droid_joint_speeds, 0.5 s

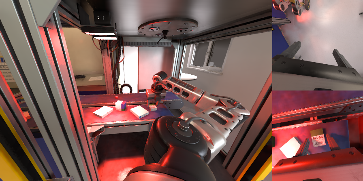R joints 101 133 -83 113 -103 91 37, 150 -630 934, 17 -29 -94, -86 -50 0, 58. L joints 16 121 2 96 123 -104 7, 305 460 1109, 0 0 -100, 0 100 0, 110. Torso joints 328. Base. Head -70 21. Camera 72 -87 1241, 32 -88 -36, -94 -34 0

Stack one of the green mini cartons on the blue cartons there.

[0.06, 0.00, -0.11, -0.01, -0.06, -0.05, -0.03, 0.48, 0.01, -0.01, -0.01, 0.01, -0.01, 0.00, 0.00, 0.00, 0.003, 0.000, 0.000, 0.000, 0.00, 0.00]
